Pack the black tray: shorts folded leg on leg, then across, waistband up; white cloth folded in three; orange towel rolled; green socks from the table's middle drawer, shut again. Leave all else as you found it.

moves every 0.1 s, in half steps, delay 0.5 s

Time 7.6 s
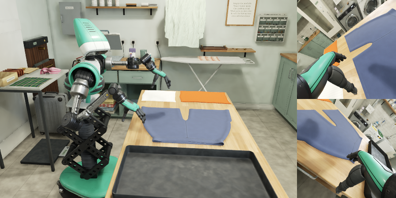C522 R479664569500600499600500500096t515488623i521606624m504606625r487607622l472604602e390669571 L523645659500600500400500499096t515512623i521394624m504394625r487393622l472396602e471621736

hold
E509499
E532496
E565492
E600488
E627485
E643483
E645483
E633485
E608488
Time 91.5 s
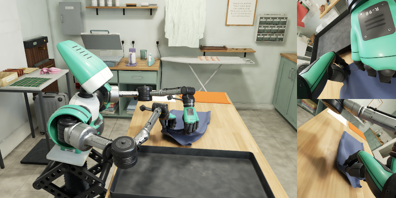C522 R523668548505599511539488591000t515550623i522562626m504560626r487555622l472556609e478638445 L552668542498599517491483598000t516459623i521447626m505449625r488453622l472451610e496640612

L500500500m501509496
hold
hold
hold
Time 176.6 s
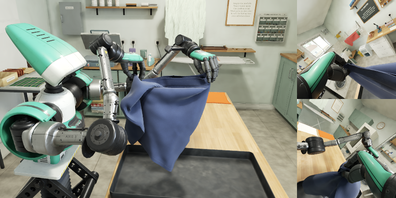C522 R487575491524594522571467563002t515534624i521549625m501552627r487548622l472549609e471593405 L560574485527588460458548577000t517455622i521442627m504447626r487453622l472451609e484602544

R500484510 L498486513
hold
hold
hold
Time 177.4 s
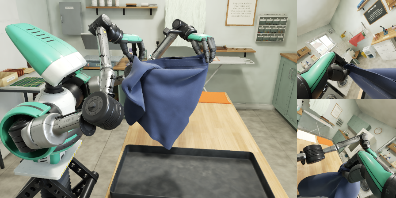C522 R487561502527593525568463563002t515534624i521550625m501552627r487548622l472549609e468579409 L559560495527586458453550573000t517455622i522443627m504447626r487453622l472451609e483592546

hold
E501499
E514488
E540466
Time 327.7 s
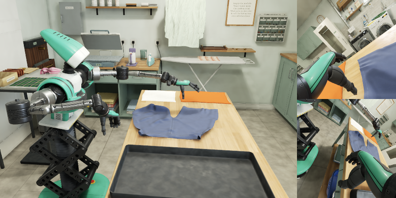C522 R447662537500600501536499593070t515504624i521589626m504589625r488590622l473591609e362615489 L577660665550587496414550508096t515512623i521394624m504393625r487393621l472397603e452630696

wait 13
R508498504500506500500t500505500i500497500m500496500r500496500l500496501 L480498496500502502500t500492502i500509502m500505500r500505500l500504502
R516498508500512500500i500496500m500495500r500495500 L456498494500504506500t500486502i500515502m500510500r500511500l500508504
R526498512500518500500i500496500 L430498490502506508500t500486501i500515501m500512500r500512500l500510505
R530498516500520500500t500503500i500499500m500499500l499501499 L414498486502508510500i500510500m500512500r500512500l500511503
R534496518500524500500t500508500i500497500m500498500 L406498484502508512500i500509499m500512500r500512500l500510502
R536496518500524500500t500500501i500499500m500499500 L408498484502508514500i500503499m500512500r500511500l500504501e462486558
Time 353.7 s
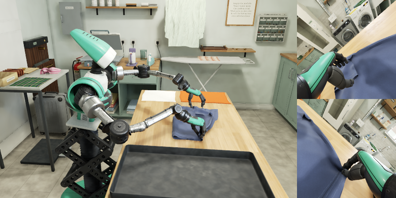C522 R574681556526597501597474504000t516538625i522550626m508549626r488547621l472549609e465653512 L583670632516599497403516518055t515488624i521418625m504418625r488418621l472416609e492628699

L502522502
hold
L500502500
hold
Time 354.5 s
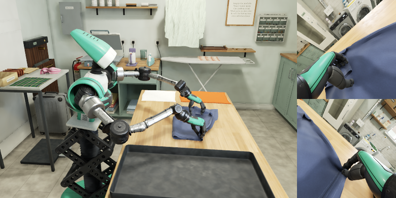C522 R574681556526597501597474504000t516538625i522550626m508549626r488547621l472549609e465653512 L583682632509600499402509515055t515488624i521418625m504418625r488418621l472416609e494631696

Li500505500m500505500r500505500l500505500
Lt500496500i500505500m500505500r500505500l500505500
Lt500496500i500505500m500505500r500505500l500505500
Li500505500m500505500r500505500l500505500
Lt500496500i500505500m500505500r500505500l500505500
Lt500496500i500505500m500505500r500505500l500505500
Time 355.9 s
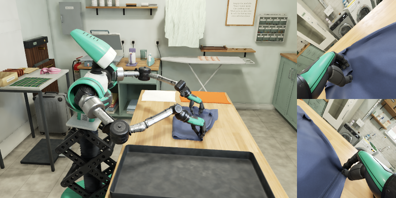C522 R574681556526597501597474504000t516538625i522550626m508549626r488547621l472549609e465653512 L584682632509600499402509515025t515475624i521434625m504435626r488434622l472433609e494631696

Lt500495500i500506500m500506500r500505500l500506500
Lt500495500i500506500m500506500r500505500l500506500
Lt500495500i500506500m500506500r500505500l501506500
Lt500495500i500507499m500506500r500505500l501506500
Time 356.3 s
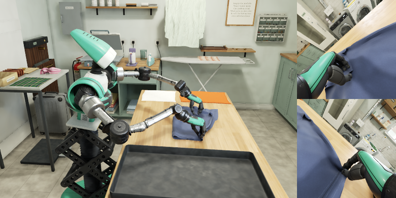C522 R574681556526597501597474504000t516538625i522550626m508549626r488547621l472549609e465653512 L584682632509600499402509515014t515470624i521440626m504442626r488440622l472439609e494631696

Lt500494500m500504499r500505500
Lt500493499r500504500
Lt500490497i499505498m500503498
Lt502477491i498512495m500506497
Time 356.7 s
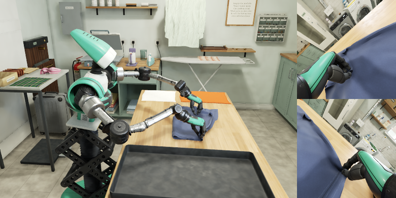C522 R574681556526597501597474504000t516538625i522550626m508549626r488547621l472549609e465653512 L584682632509600499402509515001t515464625i521447626m504449626r488447622l472446609e494631696

Lt504466485i497518492m501509496
Lt505463482i497519491m501509495
hold
hold
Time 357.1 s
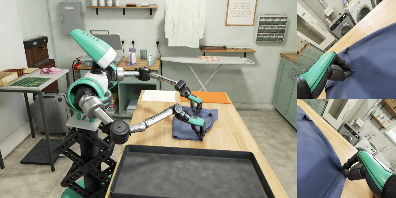C522 R574681556526597501597474504000t516538625i522550626m508549626r488547621l472549609e465653512 L584682632509600499402509515000t515464626i522450626m504453626r487452622l473451609e494631696

hold
hold
hold
hold
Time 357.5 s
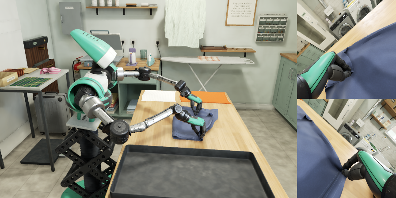C522 R574681556526597501597474504000t516538625i522550626m508549626r488547621l472549609e465653512 L584682632509600499402509515000t515463625i522452625m506455625r488453622l473451609e494631696

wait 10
L504488502500498498500
L510474504500498496500
L518458508500496492500
L522452510500496490500
L528452512498496488500
L530460514498496488500
L534472518498496488500
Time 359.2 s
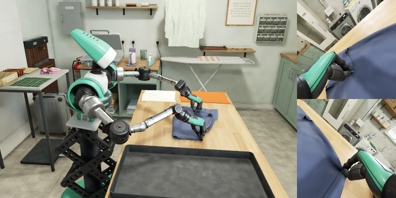C522 R574681556526597501597474504000t516538625i522550626m508549626r488547621l472549609e465653512 L584681633510600499402510515000t515462625i522451625m507455625r488453622l473451609e494631696

L534484518498496488500
L538490522498498486500
L542494524498500484500
L544496528498500482500e502500498
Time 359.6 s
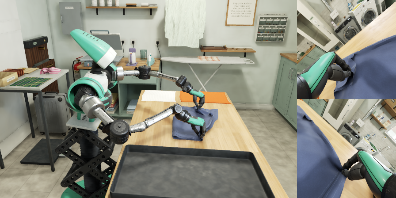C522 R574681556526597501597474504000t516538625i522550626m508549626r488547621l472549609e465653512 L590671635517598498402518512000t515462625i522451625m507455625r488453622l473451609e494628696

L544496528498500484500
L544496528498500484500
L542502526498500484500
L540510524500500486500
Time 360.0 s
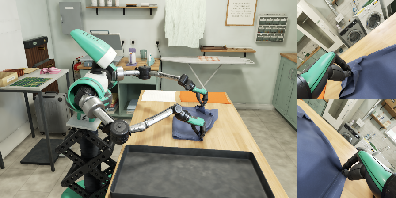C522 R574681556526597501597474504000t516538625i522550626m508549626r488547621l472549609e465653512 L598668640526596497404527510000t515462625i522451625m507455625r488453622l473451609e494629695

L538520524500500488500
L536530522498500488500
L534536520498498488500
L526534516500498490500
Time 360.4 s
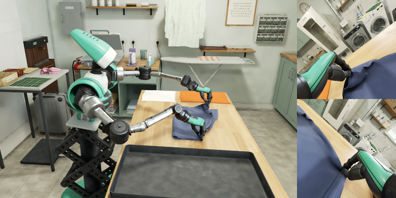C522 R574681556526597501597474504000t516538625i522550626m508549626r488547621l472549609e465653512 L608668645537593496408537510000t515462625i522452625m507455625r488453622l473451609e495630694

L518524510500500494500
L508512504
L504504502500500498500
L500500502
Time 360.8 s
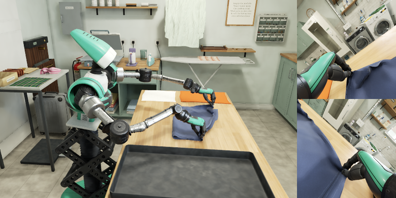C522 R574681556526597501597474504000t516538625i522550626m508549626r488547621l472549609e465653512 L616673650544590495411544509000t515462625i522452625m507455625r488453622l473451609e496634689

hold
hold
hold
hold
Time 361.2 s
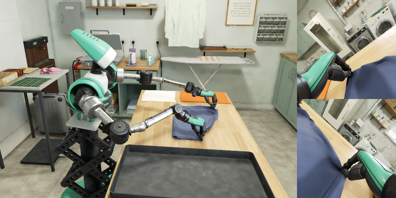C522 R574681556526597501597474504000t516538625i522550626m508549626r488547621l472549609e465653512 L618677651547588496412547509000t515462625i522452625m507455625r488453622l473451609e496636687

L506504506
L510510512500500498500
L514514514
L514514514498500496500
L508508510
L502504504
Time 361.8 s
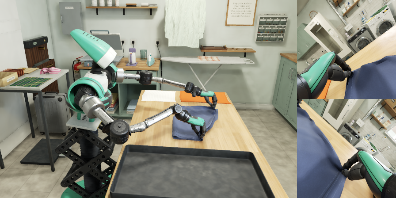C522 R574681556526597501597474504000t516538625i522550626m508549626r488547621l472549609e465653512 L619677652547588496412547509000t515462625i522452625m507455625r488453622l473451609e496636686

hold
hold
hold
Rt502529486i497484493m497491495r499504501l499503501 L502498500t504468485i497515493m498505496r500498500l499498500
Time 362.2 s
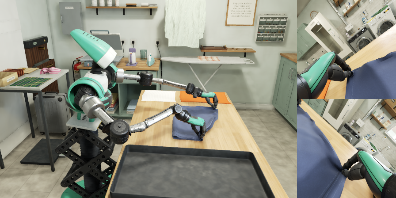C522 R574681556526597501597474504000t516538625i522550626m508549626r488547621l472549609e465653512 L621680654548587495413549509000t515462625i522452625m507455625r488453622l473451609e497638684

R502498500500500502500t500506497i499506501m497507500r499516503l497514503 Lt502485493i499501498m497495499r499490501l498490501
R502496500500500504500t499479500i500528501m498528500r498533502l498531502 L504496502t500506499i500486501m499483501r500485500l498482501
R502496500500500504500t499469500i500533500m498533500r500535500l501534499 L506494504t500519501i499479501m500478501r500484500l500482500
R502496500500500504500t499466500i499525499m499525499r501522498 L506494504t501519502i500486501m499483501l501489499
R502496500500500504500t500482499i499514498m499514498r502511498 L504494502i499490500m499490500r500491500l501494499
R502496500500500504500l502504499 L504496502l501496499
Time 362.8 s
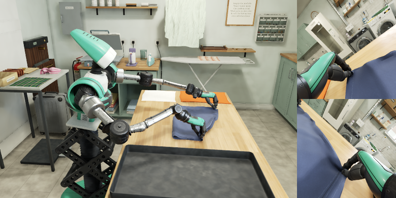C522 R574681556526597501597474504000t516538625i522551626m506550626r487549622l471551610e466653512 L621680654549587495413549509000t514462625i522452625m506454625r488452622l472450609e497637683

Rt500499500
R502498500500500502500
R500498500t500501500
hold
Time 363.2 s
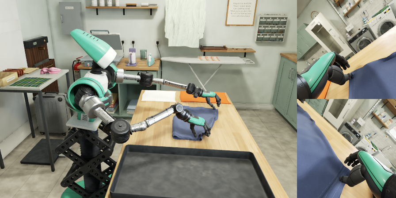C522 R575680556523597501597477504058t515509625i521583626m504582626r487585622l471587610e467652513 L622679655549587495413549509025t515474624i522434626m505433625r487435622l472432610e497637681

hold
hold
R500492498500500502500 L500490504
R500482498500500506500 L498478506502500502500
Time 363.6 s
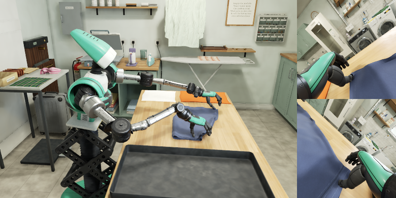C522 R575680556521598501598479504066t515506624i521587625m504586625r488588622l473588610e468651514 L623678655549587495413549509030t515476624i521431626m504430625r487430622l473428609e497637681

R502470498500500512500e518474508 L496462510
R502466496500500516500e522468510 L494454510500500502500
R502462496498500516500 L496452512
R500466498498500516500 L496456510500500502500
R500470496500500512500 L496462510
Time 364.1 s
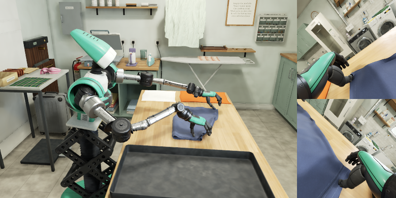C522 R575680556520598501598480504065t515507624i521587625m504587625r488588622l473588610e468651514 L623678655549587495413549509030t515476624i521430626m504430625r487430622l473428609e497637681

R500478496500500510500 L496472508
hold
R500494500
L500500500
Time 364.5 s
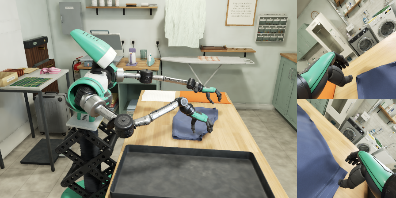C522 R575673555509600500599491504065t515507624i521587625m504587625r488588622l473588610e473645517 L622669658547588495413548509031t515476624i521430626m504430625r487430622l473428609e497632686

hold
hold
R500498498500498500500t500495500i500505500m500505500r500505500l499506498 L486494492500506502500t500505500i500495500m500495500r500495500l500495500
R500498496500494500500 L472490482502514504500t500511500i500489500m500489500r500489500l500490500e490486532
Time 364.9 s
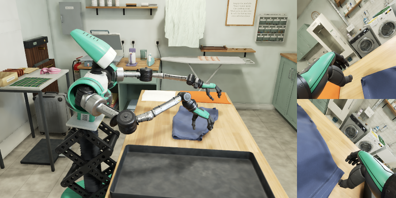C522 R575669554503600500600497504065t515507624i521587625m504587625r488588622l473588610e475642518 L621664659547588496412547509031t515476624i521430626m504430625r487430622l473428609e497630688

R500496492500492500500 L456484470504522506500t500514500i500486500m500486500r500486500l501489501
R500496490500490500500 L446482462504526508500
R500496490500488500500 L440484456504528510500l500497500
R500496490500488500500 L442484452504530510500l499497499
R500494490500488498500 L442488450504530510500
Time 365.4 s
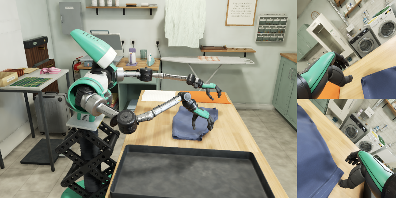C522 R575669554503600500600497505070t515505624i521590625m504589625r488590622l472591609e475642518 L620664658546589495412546511035t515478624i521428626m504428625r487427622l472425609e496630691

R500494490500488500500 L442488450504530510500
R500496490500488500500 L442490448504530510500l500499500
R500496492500488500500 L442490446504530510500
R500496490500488500500 L442494444504530512500
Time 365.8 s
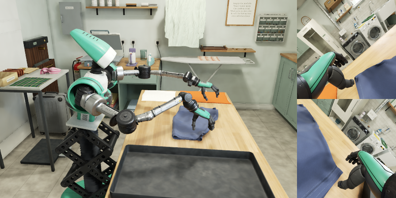C522 R575668552503600500599497513074t515502624i521592625m504591625r488592622l472594608e474642517 L609661650540591490413541528060t515490624i521416626m504416625r487415622l473416610e493627699

R500494490500488500500 L444494442504530510500
R500494492502488500500 L444496442504530510500e504494494
R500496492500488500500 L444498440504530510500e504494492
R502496492500488500500 L444498438504530508500
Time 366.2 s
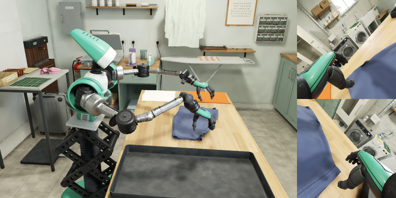C522 R575667550504600500598496521074t515502624i521592625m504591625r488592622l472594608e474641516 L597659639532594485419535547060t515491624i521416626m504415625r487415622l472413609e491626702

R502496492500488500500 L444500432506528508500
R502494492500488500500 L442500428508528506500
R500494492500488500500 L440502424510528504500
R500494490500488500500 L438504422510530504500
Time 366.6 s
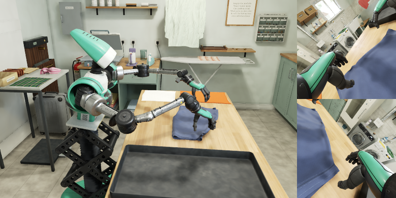C522 R575667548503600501595496530074t515502624i521592625m504591625r488592622l472594608e474641516 L586658627522596483428528564060t515491624i521416626m504415625r487415622l472413609e491626701

R500496490500490500500 L438508418510530504500e516494458
R500496490500490500500 L440510416508528504500e516492454
R500496492500488500500 L440510414508528504500e516494450
R500496492500488500500 L440514416510528504500e516500442
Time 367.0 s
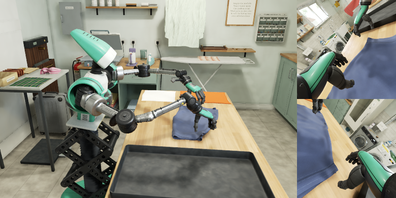C522 R576666547503600501593497538074t515502624i521592625m504591625r488592622l472594608e474640517 L574658613514598484442522578060t515491624i521416626m504415625r487415622l472413609e494626697

R500494494500488500500 L442516416510530504500e514502436
R502492492500490500500 L446516416508530504500e512502430
R500496494500490500500 L448520418508528506500
R500498496500490500500 L450524422510528504500
